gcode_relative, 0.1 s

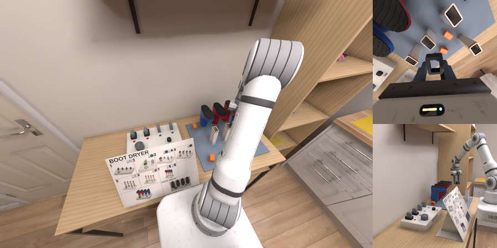R 427 -308 241, -13 10 -99, -64 -76 1, 39. Base. Head -17 47. Camera 0 127 792, 65 -20 -73, -29 -96 0

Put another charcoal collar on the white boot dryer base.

G91 G1 X10.7 Y21.4 Z-1.7 A0.1 B0.0 C2.1 S33.0
